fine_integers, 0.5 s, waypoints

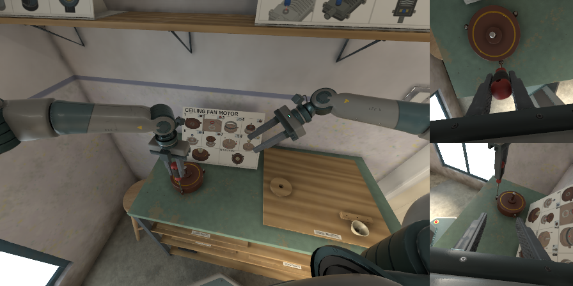R 512 -298 1150, 13 77 -62, 99 -17 0, 60. L 539 8 1048, 0 0 -100, -51 -86 0, 33. Base. Camera 135 -27 1586, 68 -21 -70, -29 -96 0
51183,-29766,114976,-18441,-15535,-8918,6035,53925,765,104804,-30294,8254,0,3271,0,0,0

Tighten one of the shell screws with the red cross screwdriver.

51143,-29762,114981,-18439,-15538,-8924,6035,54028,844,104890,-29550,-10620,-85,2283,10,-4,2
